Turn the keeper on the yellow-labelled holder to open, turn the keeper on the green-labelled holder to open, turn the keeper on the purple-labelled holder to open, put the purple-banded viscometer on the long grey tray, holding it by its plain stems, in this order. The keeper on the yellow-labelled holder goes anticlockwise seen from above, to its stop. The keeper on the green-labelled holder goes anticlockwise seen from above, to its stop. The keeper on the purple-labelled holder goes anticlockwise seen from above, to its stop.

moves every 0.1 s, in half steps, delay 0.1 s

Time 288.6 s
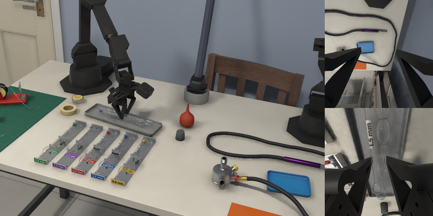C530 R470702577497600500548502588025 L625628513501600501593500464066

R502512502
hold
hold
R502502500
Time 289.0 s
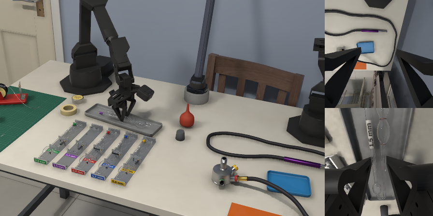C530 R471704578497600500548501588025 L625628513501600501593500464066

hold
hold
R502498500500498498516
hold
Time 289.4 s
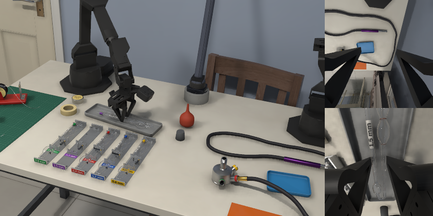C530 R471704578497600500548501588025 L625628513501600501593500464066

hold
hold
R500494498498500500500
R503476494496500498500
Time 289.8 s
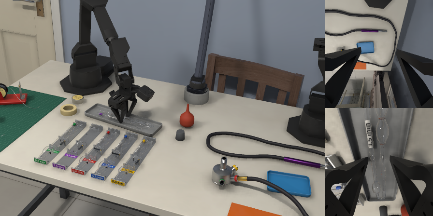C530 R471704578497600501547501588041 L625628513501600501593500464066

R505452489492502497500
R505424491
R505396491489500495525
R502374500491502495500
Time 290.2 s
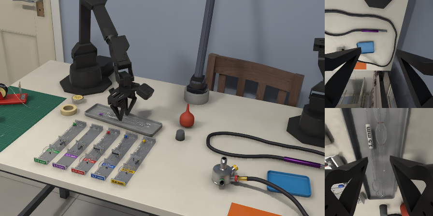C530 R470699578496600501548501588044 L625628513501600501593500464066

R497360510
R490354519492504497500
R484356526
R484378524490502499500
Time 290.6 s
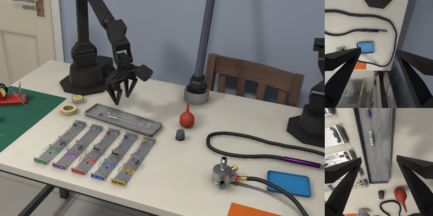C530 R468681582496600501549501587066 L625628513501600501593500464066

R488404517
R493434507492500497500
hold
hold
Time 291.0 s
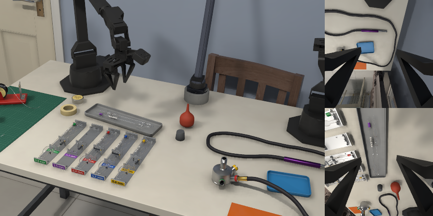C530 R466673585495600500549502587066 L625628513501600501593500464066

hold
hold
R504474496
hold
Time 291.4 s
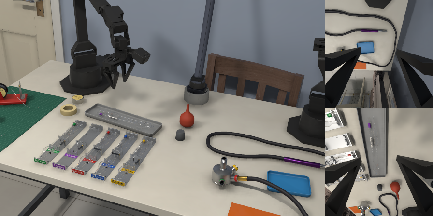C530 R466672585495600500549502587066 L625628513501600501593500464066

hold
hold
hold
hold
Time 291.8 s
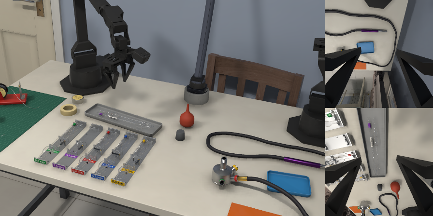C530 R466672585495600500549502587066 L625628513501600501593500464066

done
